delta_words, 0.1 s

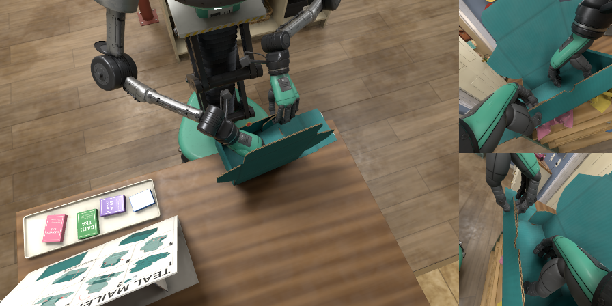R 66 781 312, 1 100 0, 98 -1 -20, 63, tips 14 7 124, 20 84 125, 4 85 125, -13 86 122, -28 88 109. L 148 741 417, -7 97 -22, -40 18 90, 8, tips 16 -40 121, 21 -60 123, 4 -65 123, -13 -64 121, -27 -66 109. Base. Camera 1598, 1 93 37, 100 -1 0

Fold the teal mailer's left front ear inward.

R left 3 down 14 away 1 tipright 1 close 3t501502501i500500500m500500500r500500500l500500500 L left 6 near 1 tipnear 2 ccw 2 tipright 1 close 7t503490497i500505499m500503500r500502500l500504500
